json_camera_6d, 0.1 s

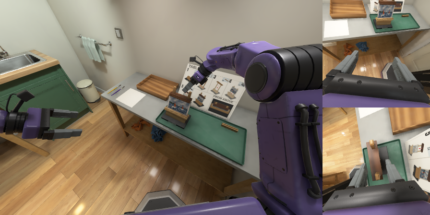R 151 -113 633, -48 53 70, 52 -46 72, 51. L -333 61 417, 63 13 77, 58 58 -57, 94. Camera 632, 0 -69 -73
{"right": {"position": [0.151, -0.113, 0.633], "rotation": [-0.703, -0.709, 0.052, 0.521, -0.463, 0.717], "gripper": 0.051}, "left": {"position": [-0.333, 0.061, 0.417], "rotation": [0.523, -0.801, -0.290, 0.578, 0.584, -0.569], "gripper": 0.094}}

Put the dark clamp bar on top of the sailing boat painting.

{"right": {"position": [0.212, -0.114, 0.609], "rotation": [-0.702, -0.710, 0.052, 0.521, -0.463, 0.717], "gripper": 0.090}, "left": {"position": [-0.333, 0.061, 0.417], "rotation": [0.524, -0.801, -0.290, 0.578, 0.585, -0.569], "gripper": 0.094}}
